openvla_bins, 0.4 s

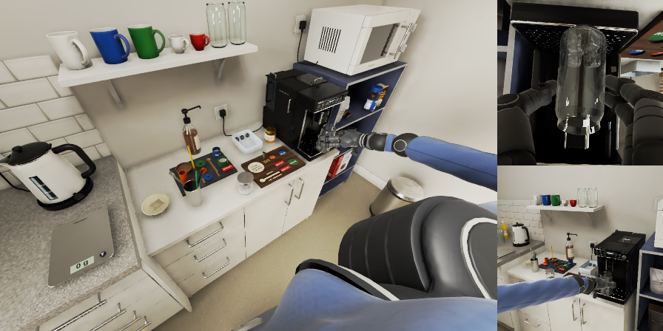R 418 -153 1030, -50 -21 84, -84 38 -40, 69, tips 0 -46 176, 15 46 178, -15 45 178. Base. Head -34 44. Camera 744, -1 -72 -69

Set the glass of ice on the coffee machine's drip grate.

128 127 128 128 128 128 90 128 128 128 128 128 128 128 128 128 128 128 128 128 128
